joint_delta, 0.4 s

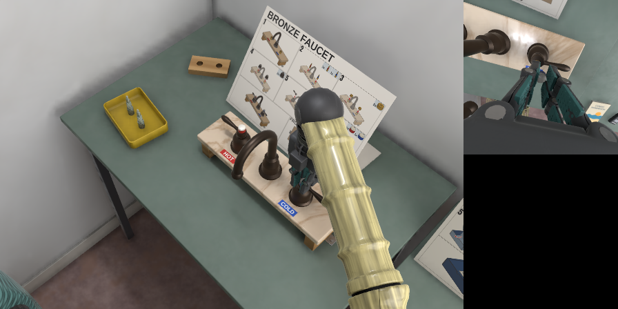R joints 145 80 49 111 -77 -100 59, 586 -534 187, -1 0 -100, -50 -87 0, 14. Torso joints 498. Camera -13 -563 1129, 54 18 -82, 29 -96 -1

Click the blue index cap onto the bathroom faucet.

R490476487481504529494486 T499
